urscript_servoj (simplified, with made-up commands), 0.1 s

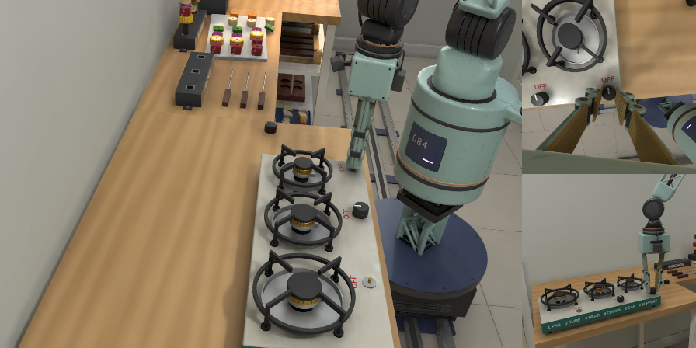R joints -11 23 125 0 31 67, 601 109 98, 0 0 -100, -83 -56 0, 29. Torso joints 28. Base. Camera 1414 718 743, -54 -61 -59, -78 62 7
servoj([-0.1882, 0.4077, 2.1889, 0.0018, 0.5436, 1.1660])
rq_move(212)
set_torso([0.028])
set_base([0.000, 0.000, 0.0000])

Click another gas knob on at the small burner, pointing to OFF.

servoj([-0.1881, 0.4138, 2.1939, 0.0021, 0.5306, 1.1652])
rq_move(225)
set_base([0.000, 0.000, 0.0001])
